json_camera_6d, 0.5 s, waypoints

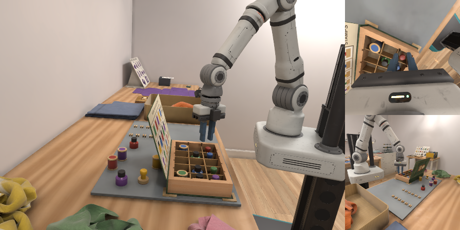R 123 81 861, -6 96 28, 88 -8 47, 24. Camera 402, 7 -96 -29
{"arm": {"position": [0.123, 0.081, 0.861], "rotation": [-0.475, -0.275, 0.836, 0.878, -0.081, 0.472], "gripper": 0.024}}

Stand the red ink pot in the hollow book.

{"arm": {"position": [0.022, 0.025, 0.939], "rotation": [-0.472, -0.238, 0.849, 0.881, -0.084, 0.467], "gripper": 0.024}}
